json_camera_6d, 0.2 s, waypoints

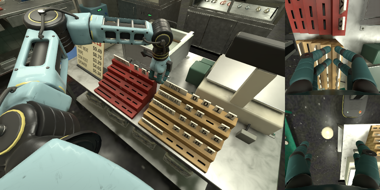R 533 237 139, 0 64 77, -78 -48 40, 112, tips 19 -66 131, 19 66 131, -19 66 131, -19 -66 131. L 81 -75 588, 11 52 85, 62 -70 35, 7, tips 19 12 130, 19 -11 130, -19 -10 130, -19 10 130. Base. Head 39 50. Camera 599, 0 -64 -77
{"right": {"position": [0.533, 0.237, 0.139], "rotation": [-0.629, 0.596, -0.499, -0.777, -0.483, 0.403], "gripper": 0.112, "thumb": [0.019, -0.066, 0.131], "index": [0.019, 0.066, 0.131], "middle": [-0.019, 0.066, 0.131], "ring": [-0.019, -0.066, 0.131]}, "left": {"position": [0.081, -0.075, 0.588], "rotation": [-0.781, -0.485, 0.393, 0.616, -0.704, 0.354], "gripper": 0.007, "thumb": [0.019, 0.012, 0.130], "index": [0.019, -0.011, 0.130], "middle": [-0.019, -0.010, 0.130], "ring": [-0.019, 0.010, 0.130]}, "base": [0.000, 0.000, 0.000], "head": [0.680, 0.874]}

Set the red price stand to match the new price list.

{"right": {"position": [0.534, 0.237, 0.139], "rotation": [-0.629, 0.596, -0.499, -0.777, -0.483, 0.403], "gripper": 0.112, "thumb": [0.019, -0.066, 0.131], "index": [0.019, 0.066, 0.131], "middle": [-0.019, 0.066, 0.131], "ring": [-0.019, -0.066, 0.131]}, "left": {"position": [0.115, -0.030, 0.571], "rotation": [-0.781, -0.480, 0.399, 0.613, -0.713, 0.340], "gripper": 0.009, "thumb": [0.019, 0.013, 0.132], "index": [0.019, -0.013, 0.131], "middle": [-0.019, -0.013, 0.131], "ring": [-0.019, 0.013, 0.131]}, "base": [0.000, 0.000, 0.000], "head": [0.679, 0.874]}
